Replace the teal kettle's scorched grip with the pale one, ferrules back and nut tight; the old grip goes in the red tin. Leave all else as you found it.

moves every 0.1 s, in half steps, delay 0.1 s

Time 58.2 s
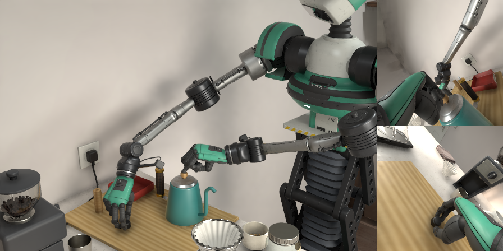C521 R448694548500600500468500405022t514528624i524567625m506563625r490543556l478542551e509619627 L495658563435576505576565493000t521456580i517449625m506456575r490460566l478461560e601605504

Ri499503500r500499504l500499503
Rr500498507l501498506
Rr500499504
Rr500500504l500500503
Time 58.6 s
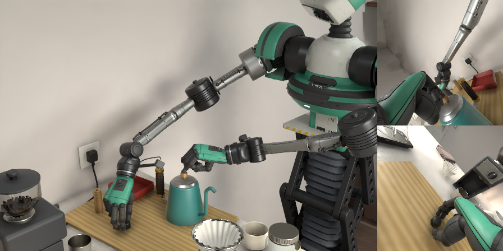C521 R448694548500600500468500405032t515523624i523570625m506570625r490541562l479539557e509618627 L495658563435576505576565493000t521456580i517449625m506456575r490460566l478461560e601605504

Rr500500502l500500502
Rr500500502l500500502
Rr500500502
Rt500498500i500502500m501502500r500500502
R498492500500498498500t500495500i500505500m501505500r500499501
R498478500500496498500
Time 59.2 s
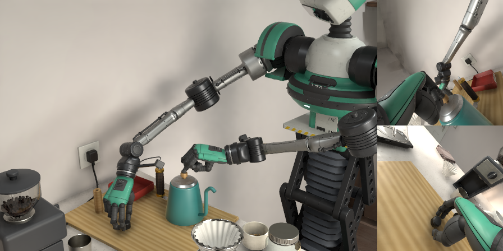C521 R448694548500600500469500405036t515521624i523572625m506572625r490541566l479539559e509618627 L495658563435576505576565493000t521456580i517449625m506456575r490460566l478461560e601605504

R498456498500494500500
R498436498500490500500 Li500503498
R498418500500486500500
R500406502500482498500
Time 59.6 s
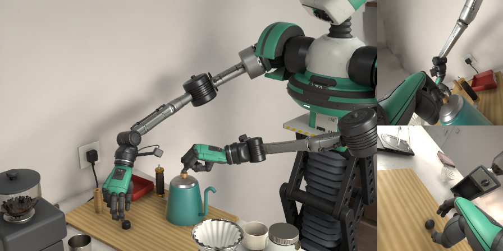C521 R447680548499600500476500403042t515518624i523575625m507575625r490540566l479539559e506614632 L495658563435576505576565493000t521456580i517449625m506456575r490460566l478461560e601605504

R505402509500480498500e481460529
R514404516500480498500
R527418535500478498500
R540432553500476498500
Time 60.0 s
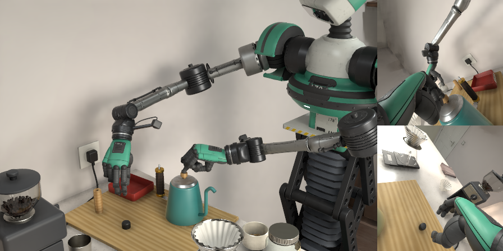C521 R451660552499600500491500400042t515518624i523575625m507575625r490540566l479539559e503606641 L495658563435576505576565493000t521456580i517449625m506456575r490460566l478461560e601605504

R552454569500478498500
R559474576500480498500
R561490578501480496500
R561500578501482496500
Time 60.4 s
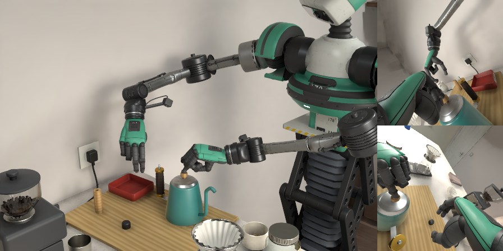C521 R463652568499600500506500400042t515518624i523575625m507575625r490540566l479539559e506602660 L495658563435576505576565493000t521456580i517450625m506456575r490460566l478461560e601605504

R552518567500484498500
R539538550502484498500
R520542527503486496500
R505538509501490496500e500504498
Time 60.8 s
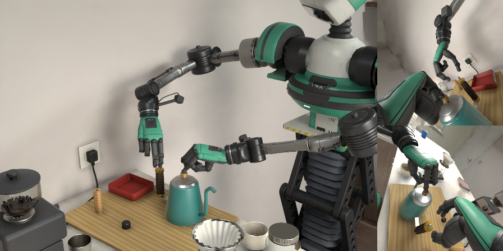C521 R472658579499600500518500402042t515518624i523575625m507575625r490540566l479539559e510599671 L495658563435576505576565493000t521456580i517449625m506456575r490460566l478461560e601605504

R500526500 Li500502499
Li500502499
Li500502499
hold
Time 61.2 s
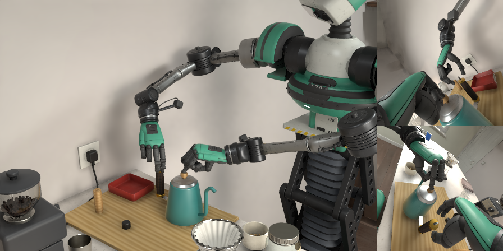C521 R473661579500600500520500402042t515518624i523575625m507575625r490540566l479539559e510599670 L495658563435576505576565493000t521456580i517450625m506456575r490460566l478461560e601605504

hold
hold
R500510502t500504500i500496500m500497500
R501518506t501503500i500499500m500499500
R501518506t501507500i500497500m499497500r500500498l500500499
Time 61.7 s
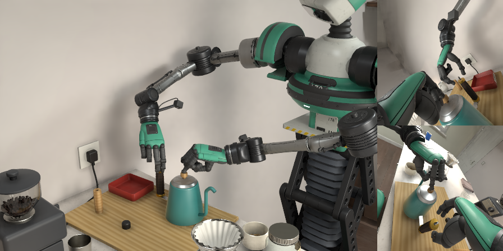C521 R473662579500600500520500402039t515520624i523574625m507574625r490540566l479539559e510600671 L495658563435576505576565493000t521456580i517450625m506456575r490460566l478461560e601605504

R500514502500500502500t500502500i500498500m500497500r500500501l500500501
Rt500502500m500498500r499500500l501500500 Li500502499
R498504498t500499500r500500501
Rt500501500i500499500m500499500
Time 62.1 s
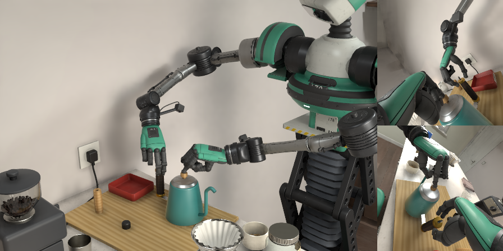C521 R473665580499600500520500402033t515524624i523571625m506571625r490540566l479539559e511600671 L495658563435576505576565493000t521456580i517450625m506456575r490460566l478461560e601605504

Rt500506499i500497499m500497499r500500498l500500498
R498500500t500503500i500495500m500496500r500500501l500500501
Rt500502500m500496500r500500501l500500501
Rt500501501i500497501m500497501
Rt500502501i500495500m500496501
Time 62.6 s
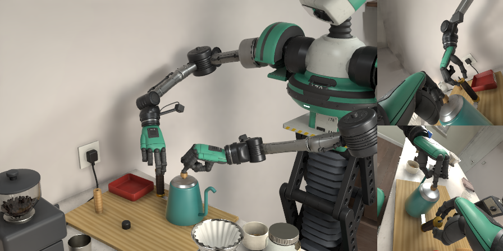C521 R473665580500600500520500402025t515527624i523567625m506567625r490540566l479539560e511600671 L495658563435576505576565493000t521456580i517450625m506456575r490460566l478461560e601605504

Rt500503501i500495500m500496501 Li500501499
Rt500499500i500499500m500495500
Rt500503499i500498499m500499499
Rt500508498i500496499m500497498r500500499l500500499
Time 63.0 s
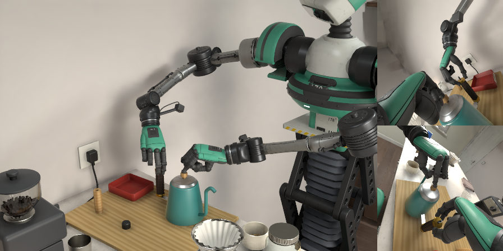C521 R473665580500600500520500402024t515526625i524565626m506564626r490540566l479539560e511600671 L495658563435576505576565493000t521456580i517449625m506456575r490460566l478461560e601605504

Rt501513497i499494498m500496498r500500497l500500497
Rt501510498i499495499
Rr500500497l501500497
Rr500500497l501501498
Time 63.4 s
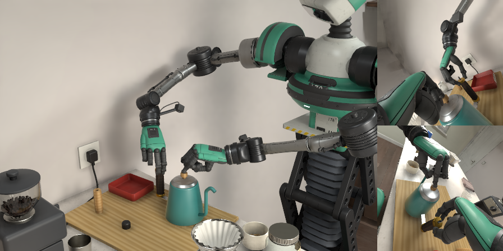C521 R473665580500600500520500402021t515528624i524564626m507564625r490540564l479539557e511600671 L495658563435576505576565493000t521456580i517449625m506456575r490460566l478461560e601605504

Rr500500497l501501498
hold
R498496500r500500497l500500498
R498486500
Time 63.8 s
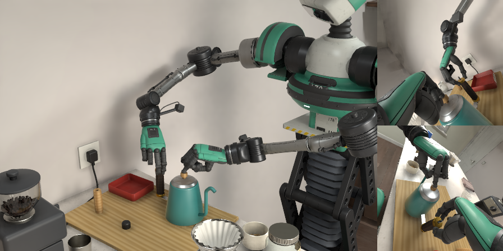C521 R473665580500600500520500402021t515528624i524564626m507564625r491540561l479540555e511600671 L495658563435576505576565493000t521456580i517449625m506456575r490460566l478461560e601605504

R498476500
R498470498i499494498r499501498l500501498
R495464493500504498500
R490458488500510498500
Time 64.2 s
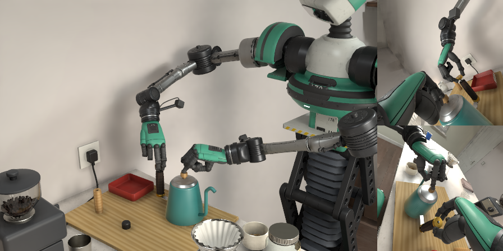C521 R473659580500600500519500402021t515528624i524564626m507564625r490540558l479541552e510598672 L495658563435576505576565493000t521456580i517449625m506456575r490460566l478461560e601605504

R474464470500516500500t502509498i499495499r500502499
R452482442500520500500
R439498422500522500500t502510498 Li500502499
R433502413500524500500i499494498r500501499l500501499e475526411
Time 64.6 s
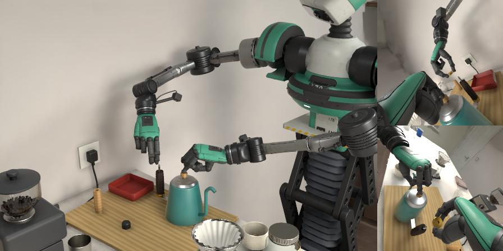C521 R466653571500600500507500400021t516528625i524565626m507564625r490542557l479541552e507602662 L495658563435576505576565493000t521456580i517449625m506456575r490460566l478461560e601605504

R431504412500526502500t501511497i499493498m499496498e478516406
R432508415500526502500t501512497m499495498e483508402
R442530428500528502500e493514414
R458564447500530502500e502522436
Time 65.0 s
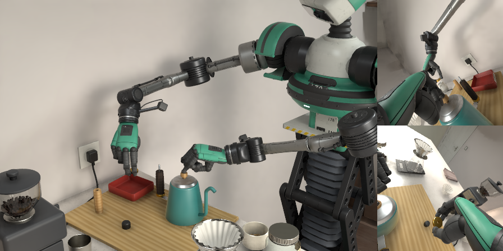C521 R452655553501600500488500401021t516528625i524564626m506563625r490543556l478542551e503605641 L495658563435576505576565493000t521456580i517449625m506456575r490460566l478461560e601605504

R474588470499528504500
R488594488499522504500
R494580499500514502500
R498558502
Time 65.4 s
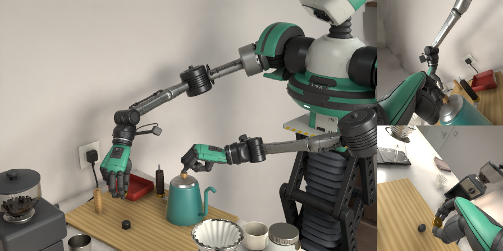C521 R447672548501600500470500405021t516528625i524564626m506563625r490543556l478542551e505611634 L495658563435576505576565493000t521456580i517449625m506456575r490460566l478461560e601605504

R498534500500502502500
hold
R500504500
Rt500512497m500496499
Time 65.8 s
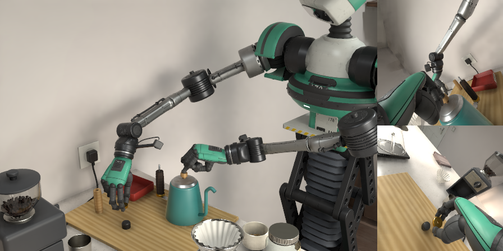C521 R447678548500600500468500405021t516528625i524564626m506563625r490543556l478542551e506613634 L495658563435576505576565493000t521456580i517449625m506456575r490460566l478461560e601605504

hold
hold
R500514500
R502528500
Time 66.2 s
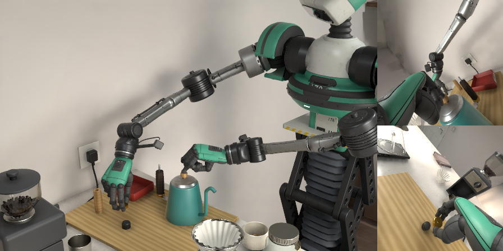C521 R447678548500600500468500405021t515528624i524564626m506564625r490543556l478542551e506613634 L495658563435576505576565493000t521456580i517449625m506456575r490460566l478461560e601605504

R504542501
R504548501
R502540500
R498526500
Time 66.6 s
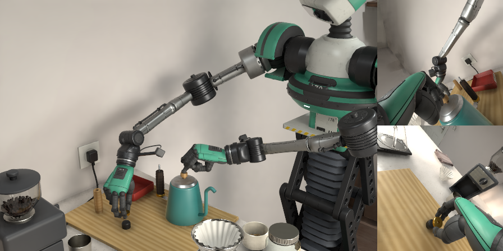C521 R449687548500600500468500405021t515528624i524564626m506564625r490543556l478542551e508617632 L495658563435576505576565493000t521456580i517449625m506456575r490460566l478461560e601605504

R498516498
R498512500t501509498i499494499m500497499
R498508500t500503500i500498500m500499500
Rt500499500i500501500m500501500
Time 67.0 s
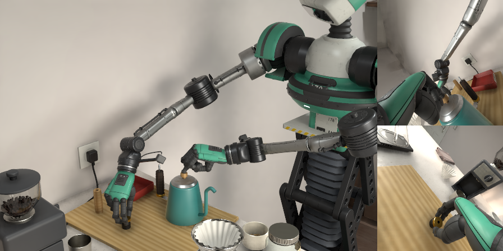C521 R449690548500600500468500405021t515528624i524565626m506564626r490543556l478542551e508618630 L495658563435576505576565493000t521456580i517449625m506456575r490460566l478461560e601605504

Rt500499500m500501500
Rt500498500i500502500m500502500
Rt500498500i500503500m500503500
Rt500495500i500506500m500506500r500499501l500499501
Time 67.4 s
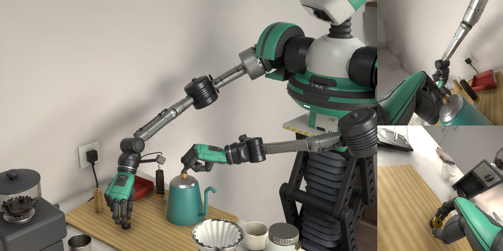C521 R449691548500600500468500405025t514526625i524566626m506566626r490543556l478542551e508618630 L495658563435576505576565493000t521456580i517449625m506456575r490460566l478461560e601605504

Rm500506500r500499502
Rr500498506l501498505
Rr500499504l500499503
Rt501500500l501498506
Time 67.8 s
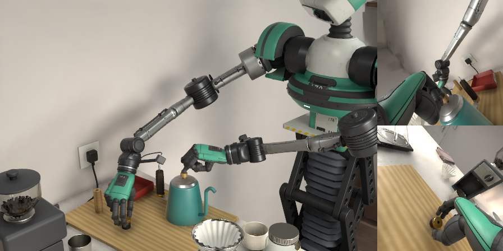C521 R449691548500600500468500405036t514522625i524572626m506572626r490541560l479540554e508618630 L495658563435576505576565493000t521456580i517449625m506456575r490460566l478461560e601605504

Rr500498503
Rr500498503l501499504
Rr500499503
hold
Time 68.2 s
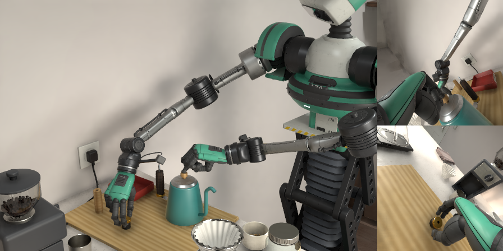C521 R449691548500600500468500405036t515522625i524572626m506572626r490539563l479539558e508618630 L495658563435576505576565493000t521456580i517449625m506456575r490460566l478461560e601605504

Rr500501501
Rr500501501
R498498500t500499500i500501500m501501500r500501501
R498488500t500497500i500503500m501503500
R498474500500496500500r500500501
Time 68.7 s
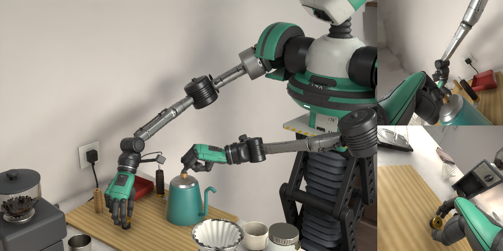C521 R449689548500600500468500405038t515521625i524573626m507573626r490540565l479539559e508617631 L495658563435576505576565493000t521456580i517449625m506456575r490460566l478461560e601605504

R498452500500492500500
R498430500500488500500
R498414500500484500500
R502406502502482498500e483460518
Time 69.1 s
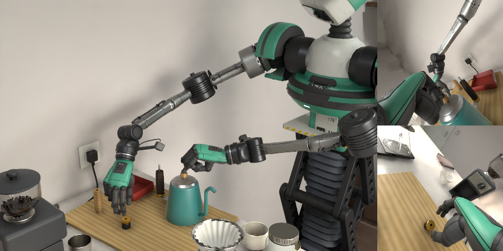C521 R449675548499600500477500403041t515519625i524575626m507575626r490540566l479539559e506613635 L495658563435576505576565493000t521456580i517449625m506456575r490460566l478461560e601605504

R510404514500480498500e483460530
R520412529500478498500
R535430548500478498500
R547450564500478498500
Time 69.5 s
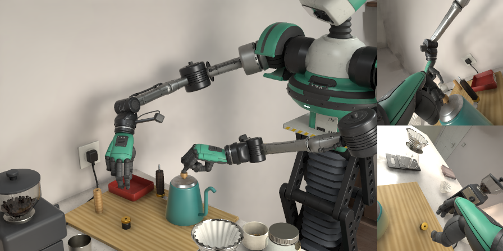C521 R453656554499600500492500400041t515519625i524575626m507575626r490540566l479539559e504605645 L495658563435576505576565493000t521456580i517449625m506456575r490460566l478461560e601605504

R555472575500478498500
R559488578501480496500
R559500580501482496500
R555508577500482498500
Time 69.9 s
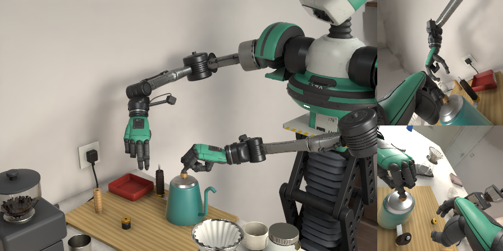C521 R466652571499600500507500400041t515519625i524575626m507575626r490540566l479539559e508601665 L495658563435576505576565493000t521456580i517449625m506456575r490460566l478461560e601605504

R543530559502482498500
R527548536503484496500
R512550516501488496500
R501538504500494498500
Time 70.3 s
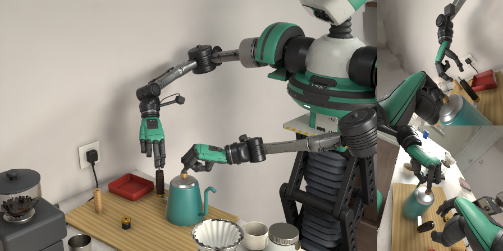C521 R473660580500600500518500402041t515519625i524575626m507575626r490540566l479539559e511599672 L495658563435576505576565493000t521456580i517449625m506456575r490460566l478461560e601605504

R498522500
hold
hold
hold
hold
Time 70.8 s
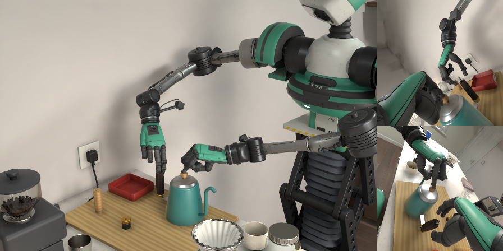C521 R473662580500600500519500402041t515519625i524575626m507575626r490540566l479539559e511600671 L495658563435576505576565493000t521456580i517449625m506456575r490460566l478461560e601605504

R498512498t500505500i500495500m500496500e498496498
R498524500t500505499i500497499m499497499
R498532500t500510499i500495499m499495499r500500498l500501499
R498536500t500502500m500499500r499500500l500501500
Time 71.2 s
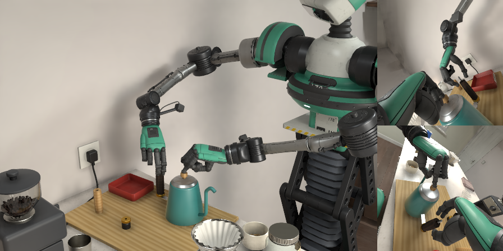C521 R473667580500600500519500402032t515524624i524571625m506571625r490540566l479539559e511600671 L495658563435576505576565493000t521456580i517449625m506456575r490460566l478461560e601605504

R498526500t500505499i500496499m500497499r500500499l500500499
R498516498t500497500i500500501m500499500r500500501l500500501
hold
Ri500501501l500500501
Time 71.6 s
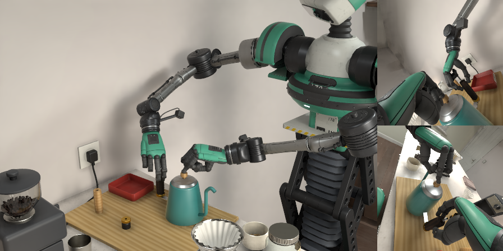C521 R473670580500600500519500402028t515526624i524569625m506569625r490540565l479539559e511602670 L495658563435576505576565493000t521456580i517449625m506456575r490460566l478461560e601605504

Rt500501501i500497500m500498501
Rt500504500i500493499m500496500
R498502500m500495500
Rt500505500i500494500m500494500
Rt500504500i499500500m500495500
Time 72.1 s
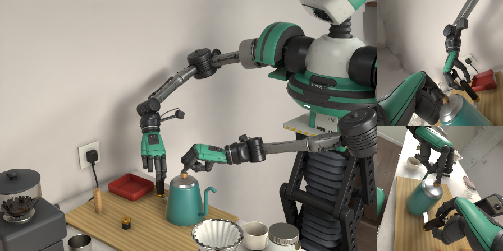C521 R473671580500600500519500402023t515527624i524564625m506565625r490540566l478539560e511602670 L495658563435576505576565493000t521456580i517449625m506456575r490460566l478461560e601605504

Rt500499500i500501500m500498500
Rt500505499i499497499m500498499l500500499
Rt501510497i499494498m500496497r500500497l500500497 Li501503499
Rt501508498i500495499m500497498l501500497
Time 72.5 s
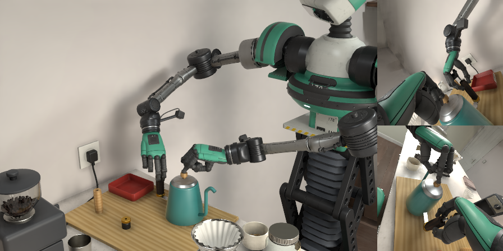C521 R473671580500600500519500402021t515528624i524564625m506564626r490540566l478539559e511602670 L495658563435576505576565493000t521456580i517449625m506456575r490460566l478461560e601605504

Rt501509498m500496498r500500497
R498500500i500495499r500500497l501501498
Rt501510498m500495499r500500497l501501498
Ri499494498m500494498r500500497l500500498 Li500503499
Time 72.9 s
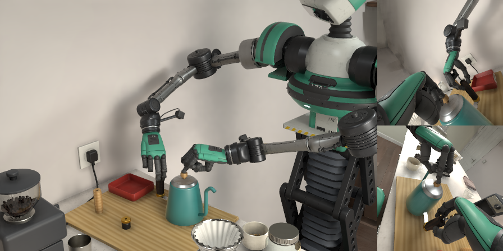C521 R473671580500600500519500402020t515529624i524563625m506564625r490540562l479540556e511602670 L495658562435576505576565493000t521456580i517449625m506456575r490460566l478461560e601605504

Rt501510497r500500497l500500498
Rt501511497l500500498
Rr500501497l500501498
R500500500l500501498
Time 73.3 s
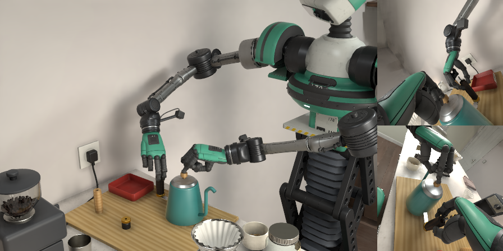C521 R473671580500600500519500402019t515529624i524563625m506563625r491540558l479540553e511602670 L495658563435576505576565493000t521456580i517449625m506456575r490460566l478461560e601605504

Rt501512497
Ri498494499m500494498r499501499l500501499
Rl500501499
Rm500493498r499502499 Li500503498
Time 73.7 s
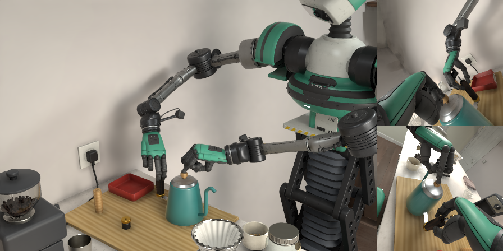C521 R473671580500600500519500402019t515529624i524563626m506563625r490541557l478542551e511602670 L495658563435576505576565493000t521456580i517449625m506456575r490460566l478461560e601605504

R498492500t502513497i499493498
R498480500t502513496
R498462500m499493497
R498446500500498500500t502514496
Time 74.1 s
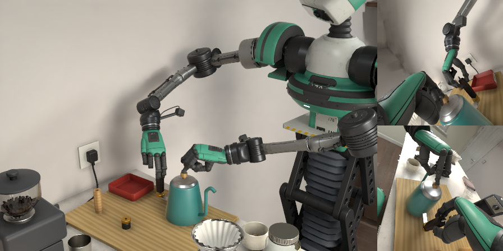C521 R473666580500600500519500402019t515529624i524563626m506563626r490543556l478542551e511600671 L495658563435576505576565493000t521456580i517450625m506456575r490460566l478461560e601605504

R498438500
R498436500
R498436500
R498436498
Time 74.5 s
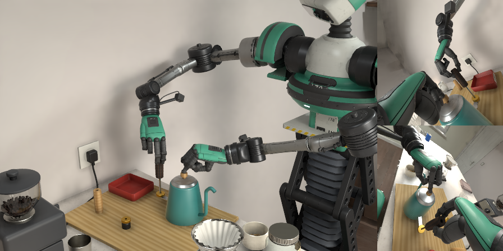C521 R473654580500600500520500402019t515529624i524563626m506563625r490543556l478542551e511597672 L495658563435576505576565493000t521456580i517450625m506456575r490460566l478461560e601605504

R493436503500506502500
R484438514502518510500
R465452531505526517500 Li500502499
R441478552505532521500 Li500502499
